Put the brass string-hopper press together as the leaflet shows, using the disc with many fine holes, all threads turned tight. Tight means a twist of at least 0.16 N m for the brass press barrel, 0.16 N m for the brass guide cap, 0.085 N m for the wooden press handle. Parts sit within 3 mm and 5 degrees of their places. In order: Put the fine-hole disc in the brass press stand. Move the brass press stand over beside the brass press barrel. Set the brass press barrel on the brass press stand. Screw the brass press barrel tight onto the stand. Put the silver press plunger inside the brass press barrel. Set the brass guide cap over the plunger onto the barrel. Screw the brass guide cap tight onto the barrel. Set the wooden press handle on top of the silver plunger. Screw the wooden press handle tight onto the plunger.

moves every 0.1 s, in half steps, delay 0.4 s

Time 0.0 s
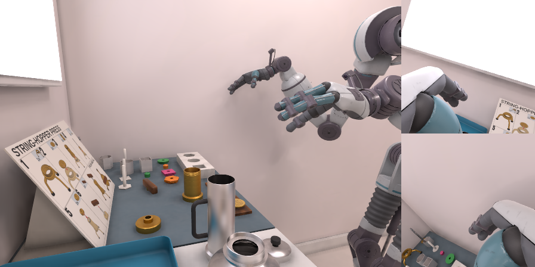C511 R552500565442554438434514574119t521486652i530630654m506630655e677556578 L552518390415549522545542579119t521513652i530370654m506370654e704562370

hold
Lt500497501i500503501m500504500
L500498500t500493501i500507501m500507500
Lt500490501i500510501m500510500
Lt500489500i500510500m500511500
Lt500490500i500510500m500511500
Lt500490500i500510500m500511500
Lt500489500i500511500m500511500
Lt500489500i500510500m500511500
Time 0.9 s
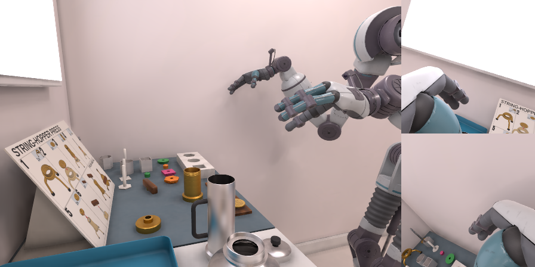C511 R552500565442554438434513574119t521486652i530630654m506630655e677556578 L552517390415549522545542579102t522503653i530381655m506380654e704562370

Lt500493500i500502500m500502500
Lt501481499i500510499m500505499 E501500
Lt502468495i500519498m500510498 E514507
Lt502466494i500523497m500514498 E539519
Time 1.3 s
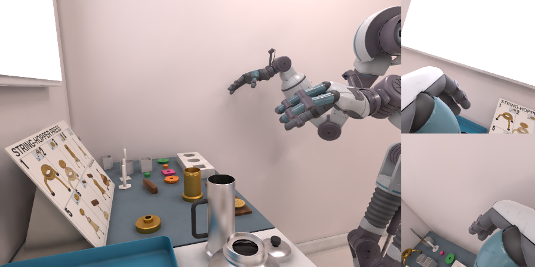C511 R552500565442554438434513574119t521486652i530630654m506630655e677556578 L552517390415549522545542579076t522490653i530394655m506394654e704562370

Li500517497m500511498 E566533
Lt501491498m500505500 E579539
Lt500498500i500503500m500502500 E568533
hold
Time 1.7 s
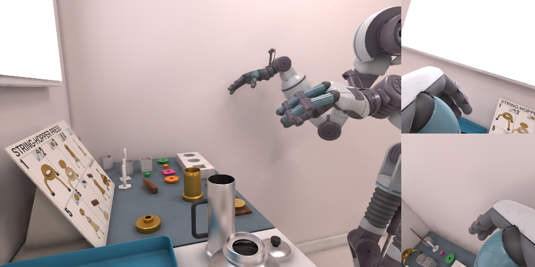C511 R552500565442554438434513574119t521486652i530630654m506630655e677556578 L552517390415549522545542579041t523467651i530408654m506402653e704562370

hold
hold
hold
hold
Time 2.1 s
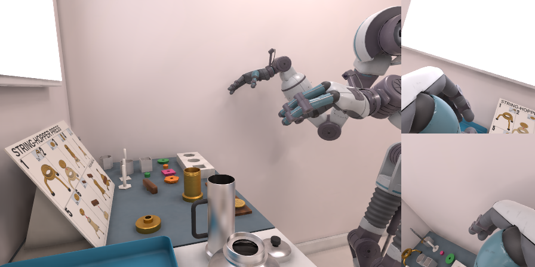C511 R552500565442554438434514574119t521486652i530630654m506630655e677556578 L552517390415549522545542579016t524452648i530420652m506410652e704562370

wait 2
Lt498520505i500491502m500502502
Lt498524505i500488502m500499502
Lt498524504i500486502m500495502
L499500502t499517501i500488501m500491500
L496498507500502500500t500513500i500488500m500489500
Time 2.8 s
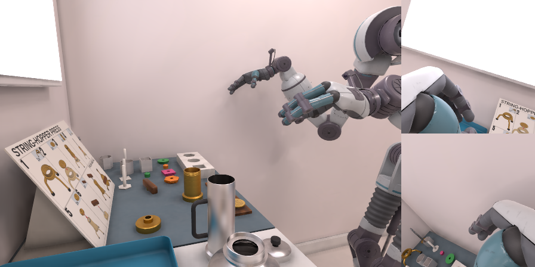C511 R552500565442554438434513574119t521486652i530630654m506630655e677556578 L552517390415549522545542579017t524452648i530420652m506410652e704562370

L491496514500504500500i500492500
L486494523500508500500
L482494530500510500500
L478492537499512497500
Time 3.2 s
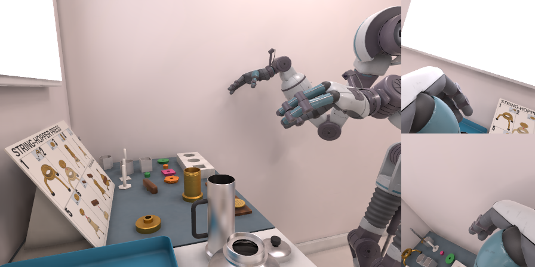C511 R552500565442554438434513574119t521486652i530630654m506630655e677556578 L552517390415549522545542579056t521480653i530404655m506404654e703562370

L475490545499514497500
L473488550499516497500
L473488558498518499500
L472484562496520499500e440490470
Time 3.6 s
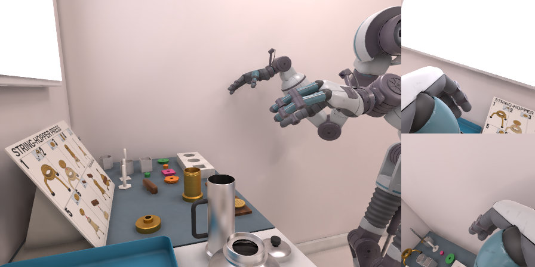C511 R552500565442554439434513574119t521486652i530630654m506630655e677556578 L549516395417549526549542577068t522486653i530398654m506398654e698562368

L472484569494522498500
L471484571493524496500
L472486575493526496500
L476486576491528495500e424474461
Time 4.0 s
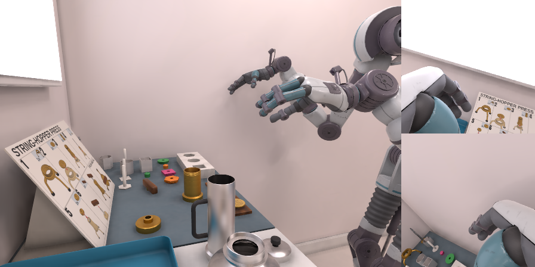C511 R552500565442554439434513574119t521486652i530630654m506630655e677556578 L544514404420550533556542571068t522486653i530398654m506398654e691562366

L479486577489528494500e423468459
L483486574487528496500e419462457
L483490572487528496500e419460459
L486496569483528493500e419456459
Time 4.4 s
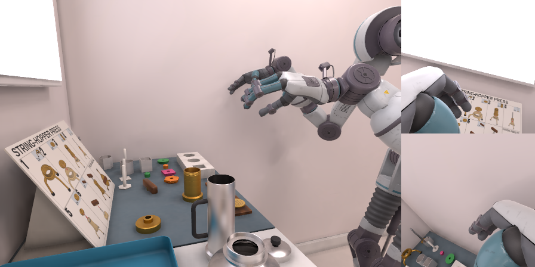C511 R552500565442554439434513574119t521486652i530630654m506630655e677556579 L538511421429554544569544558068t522486653i530398654m506398654e673558359

L487494565482528492500e417448459
L492496558480528491500e421442458
L494506551480528491500e426438455
L495508542478526491500e428436456
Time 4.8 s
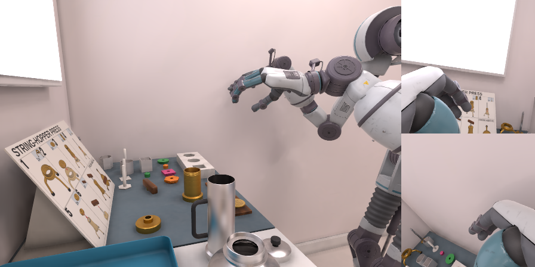C511 R552501565442554439434514574119t521486652i530630654m506630655e677556579 L534510436440561551580545540068t522486653i530398654m506398654e657551351

L496508532475524492500e432430457
L496508524476522490500e436426458
L498512514476520490500e444424457
L497516503474518490500e448422458
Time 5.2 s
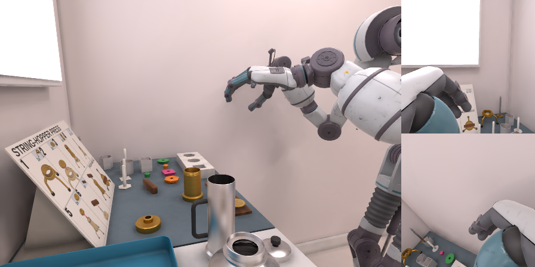C511 R552501565442554439434514574119t521486652i530630654m506630655e677556578 L533510448453571552588545518068t522486653i530398654m506398654e642540344

L498516493474518490500e455420458
L497516484475516488500e460420460
L495516475476512488500e468422462
L497512470476510488500e474422464
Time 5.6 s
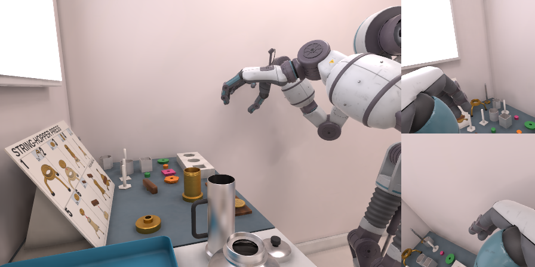C511 R552501565442554439434514574119t521486652i530630654m506630655e677556578 L533513452465582544591541497068t522486653i530398654m506398654e630525336

L497512463476510488500e479426466
L497510457479508487500e485428468
L498510453481506488500e489432469
L497506451481504488500e492436472
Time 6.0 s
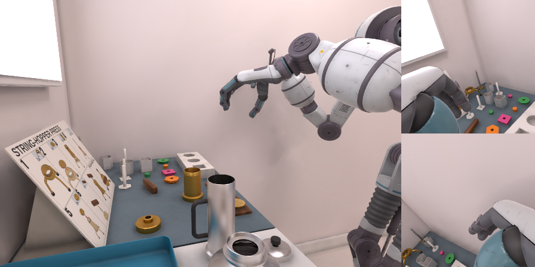C511 R552500565442554439434513574119t521486652i530630654m506630655e677556578 L533517449475591532593532482068t522486653i530398654m506398654e623510328

L499506451483504488500e495440475
L498500453485502489500e499444477
L501502452487502489500e503448478
L500502454489502490500e504454480
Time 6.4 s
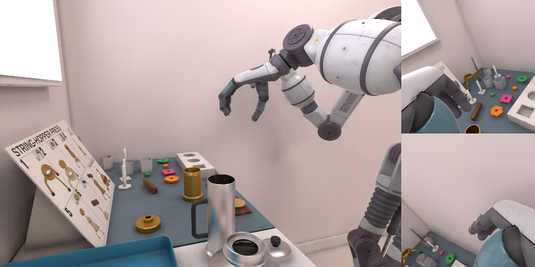C511 R552500565442554439434513574119t521486652i530630654m506630655e677556579 L533520440484597519594521473068t522486653i530398654m506398654e621496322

L501500456490500491500e506458481
L500498460490500493500e507464485
L501498465492500493500e506468487
L502498469494500494500e507474490
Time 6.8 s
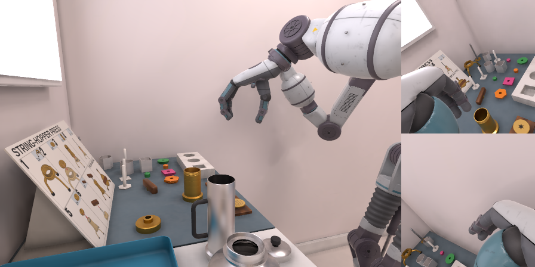C511 R552501565442554438434514574119t521486652i530630654m506630655e677556579 L533521429492599509595511470068t522486653i530398654m506398654e622486317

L502502473494500494500e505480491
L500496479495500496500e504484493
L501500484e504488495
L501500490499498497500e503494497
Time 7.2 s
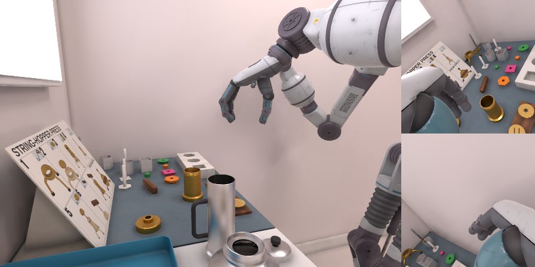C511 R552500565442554439434513574119t521486652i530630654m506630655e677556578 L534521421497600503595504469068t522486653i530398654m506398654e623479315

Le501496498
hold
hold
hold
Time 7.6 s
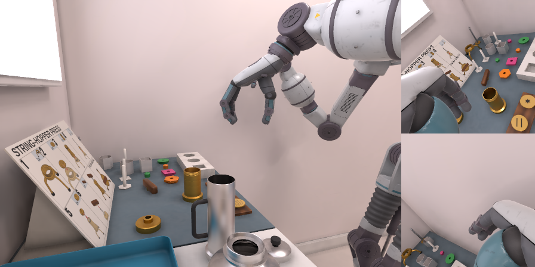C511 R552501565442554438434514574119t521486652i530630654m506630655e677556578 L534521417500600500595500469068t522486653i530398654m506398654e624477313

hold
R505510483501496503500 L500520500
R512524462504492506500 L499544497
R523544430507486511500 L496582494
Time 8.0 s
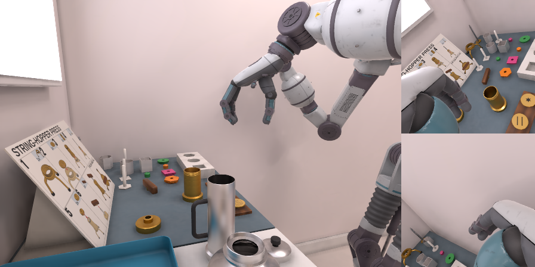C511 R552500565442554438434514574119t521486652i530630654m506630655e677556578 L534521417500600500595500470068t522486653i530398654m506398654e624477313

R529556404512482516500 L492606491
R534568387513478519500 L491626489
R535568383513476519500 L491630489e510538507
R537570386511476518500 L492630491e508538509
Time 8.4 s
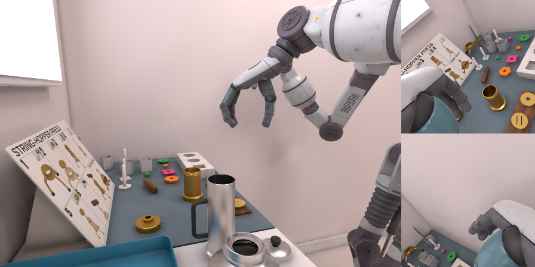C511 R553504560443554438431510572119t521486652i530630654m506630655e683559574 L534526417500600500595500470068t522486653i530398654m506398654e625479314

R537570386511476518500 L492622493
R537574386511476518500 L495598496
R535570385513474519500 L496564494499500502500
R534568387511476518500 L497530497
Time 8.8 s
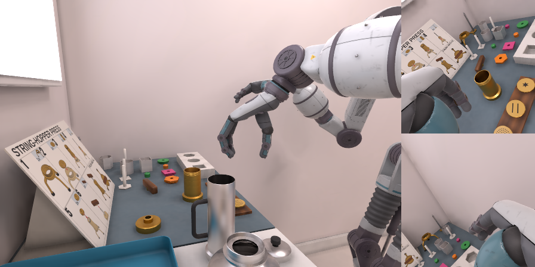C511 R559515541446553435422497562119t521486652i530630654m506630655e697564564 L532548415501600500595499470068t522486653i530398654m506398654e626485315

R534566393512478516500
R527554416508482513500
R518536443506486508500 L500500500
R507520473
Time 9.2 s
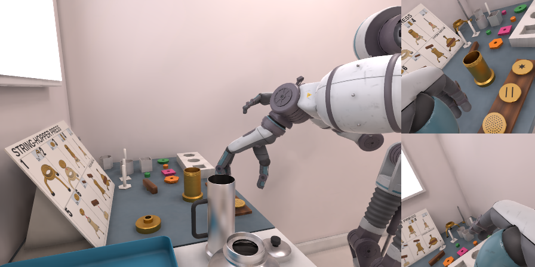C511 R568531515451553431413479545119t521486652i530630654m506630655e719565554 L531568414500600500595500470068t522486653i530398654m506398654e627493317

hold
R500502500
hold
hold
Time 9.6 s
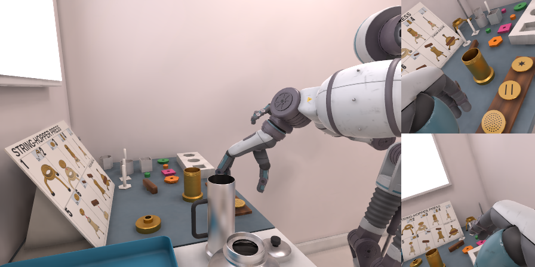C511 R573540500454553429411470535119t521486652i530630654m506630655e725564553 L531568414500600500595500470068t522486653i530398654m506398654e627493317

L496512511t500495500i500504500m500503500
L490526524i500502500m500501500
L483550539t500485499i500508499m500504499
L478562543t500498500i500502500m500502500
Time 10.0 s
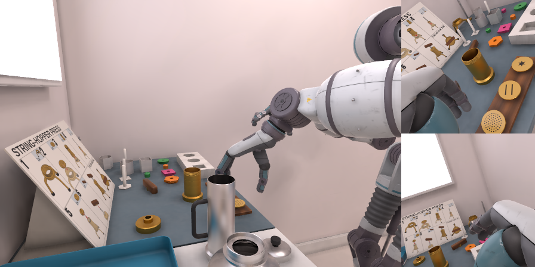C511 R573541499455553428411470534119t521486652i530630654m506630655e725563553 L531569414500600500595500470068t522486653i530398654m506398654e627493317

L482568536t500496500i500504500m500503500
L491560522t500505501i500499501e485530527
L498544508
L501526503i500499500
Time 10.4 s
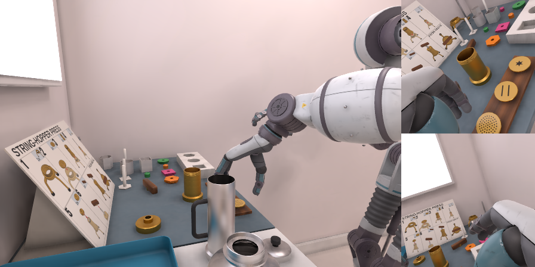C511 R573540499455553428411470534119t521486652i530630654m506630655e725563553 L529575419500600500595500470055t522477653i530403654m506401654e623500323

L502514501t500502500
Li500498500
Li501498500
hold
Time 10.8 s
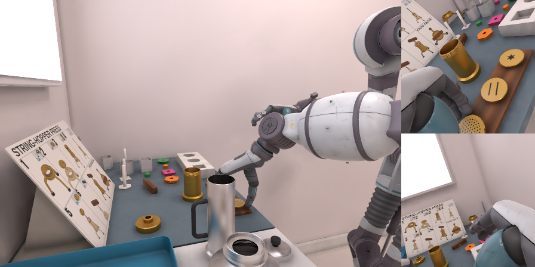C511 R573540499455553428411470534119t521486652i530630654m506630655e725563553 L526585423500600500595500470056t522480654i530405655m506403654e621504326

Li501497501
L503510499t500497500i500503501m500503500
L503506499t500495500m500504500
L501504498i500505500m500504500
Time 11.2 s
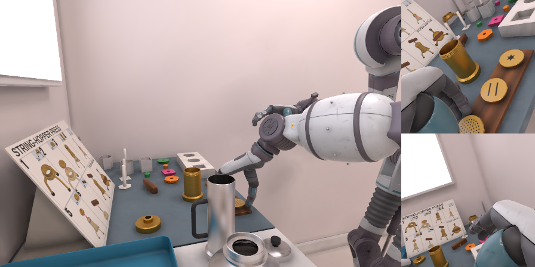C511 R574541499455553428411470534119t521486652i530630654m506630655e725563553 L527585424500600500595500470056t521480653i529405654m506403654e621504326

Lt501495500i500506500m500504500
Lm500504501
Lt500496500i500506500m500504501
Lt500499500i500502500m499500500
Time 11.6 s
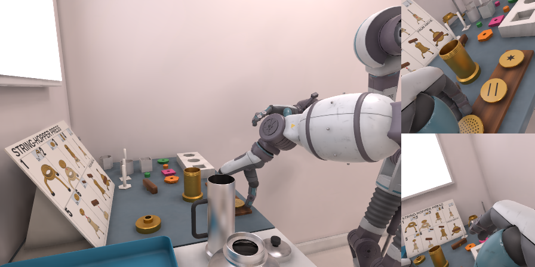C511 R574541499455553428411470534119t521486652i530630654m506630655e725563553 L527585424499600501595501470053t521479653i529404655m506406654e621504326

Lt501495499i500504499m500500499
Lt501492499i500505499m500501499
Lt501490499i500507499m500503499
hold
Lt500490499i500508499m500504499
